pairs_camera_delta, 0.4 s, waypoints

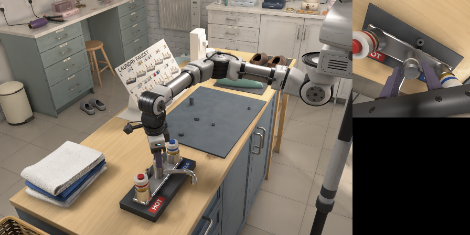R -63 144 1105, 5 84 54, -22 -52 83, 42. Base. Camera 838, -5 -84 -54

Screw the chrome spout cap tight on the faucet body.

position x=+0 y=+0 z=+1 rotation rx=-2.9 ry=-40.6 rz=-26.4 | base forward=+0 left=+0 turn_left=+0.0
